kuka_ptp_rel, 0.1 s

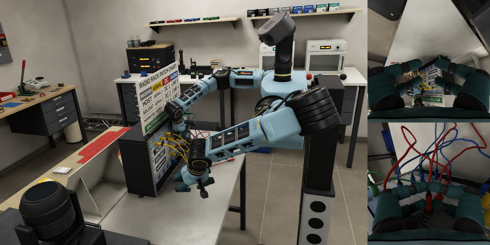R joints 96 6 -114 67 83 -100 -32, 538 -132 996, 7 -59 -81, -1 81 -59, 0, tips 19 -6 109, 19 7 109, -19 12 108, -19 -11 108. L joints 44 131 -66 134 -43 42 22, 315 364 1045, 34 -43 -84, 79 61 1, 21, tips 19 18 109, 19 -19 109, -19 -19 109, -19 19 109. Torso joints 762. Base. Camera 15 1094 1607, 36 -85 -38, -93 -36 -8

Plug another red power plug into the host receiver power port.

R: PTP_REL {A1 -0.19, A2 -0.24, A3 -0.04, A4 -0.60, A5 -0.10, A6 0.12, A7 -0.30}
R: GRIP(0.6)
L: GRIP(20.5)
